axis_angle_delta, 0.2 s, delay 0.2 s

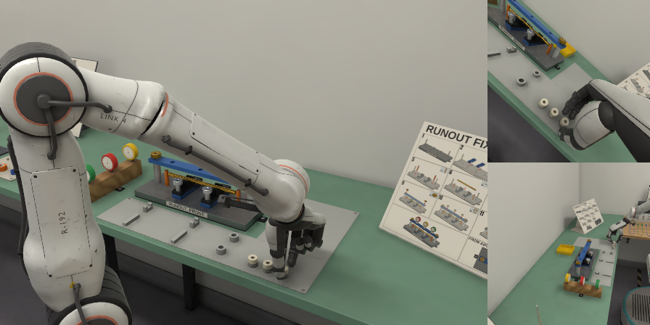R 465 -153 15, -1 0 -100, 99 16 -1, 29, tips 21 41 177, 34 91 178, 9 91 178, -14 57 94, -30 56 84. Base. Camera -307 -487 651, 79 45 -42, 49 -87 0

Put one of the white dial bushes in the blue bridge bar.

position: 0.0 0.0 -0.4; rotation: -0.50 -0.81 -0.32 0.2; gripper: 2.5; thumb: 0.0 0.3 0.0; index: 0.0 -0.2 0.0; middle: 0.0 -0.2 0.0; ring: 0.0 0.0 0.1; little: 0.0 0.0 0.0
base: 0.0 0.0 0.0
